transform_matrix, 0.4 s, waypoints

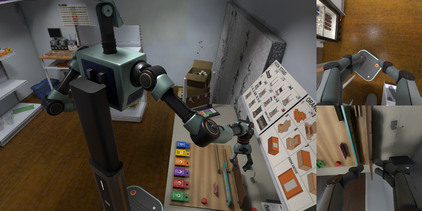R 291 -642 977, -26 -18 -95, 49 -87 3, 24, tips 0 -21 145, 12 20 147, -12 20 147. L 52 292 971, -34 14 -93, 82 52 -22, 39, tips 0 29 146, 12 -28 146, -12 -28 147. Base. Camera -555 -760 1878, 65 52 -55, 61 -79 -3
right matrix: 0.833 0.489 -0.258 0.291 0.456 -0.872 -0.180 -0.642 -0.313 0.032 -0.949 0.977; gripper: 0.024; thumb: 0.000 -0.021 0.145; index: 0.012 0.020 0.147; middle: -0.012 0.020 0.147
left matrix: -0.457 0.823 -0.336 0.052 0.840 0.524 0.142 0.292 0.293 -0.218 -0.931 0.971; gripper: 0.039; thumb: 0.000 0.029 0.146; index: 0.012 -0.028 0.146; middle: -0.012 -0.028 0.147
base: 0.000 0.000 0.000

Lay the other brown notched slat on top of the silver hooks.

right matrix: 0.836 0.489 -0.250 0.288 0.456 -0.871 -0.181 -0.653 -0.306 0.037 -0.951 0.916
left gripper: 0.040
